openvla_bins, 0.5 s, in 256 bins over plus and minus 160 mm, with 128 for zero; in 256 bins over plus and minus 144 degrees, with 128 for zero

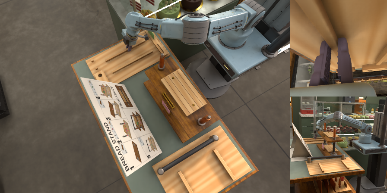R -97 -289 977, -24 46 85, 50 81 -30, 12. Base. Camera 853, -5 -32 -95

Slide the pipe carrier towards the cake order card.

126 129 128 128 128 128 1 128 128 128
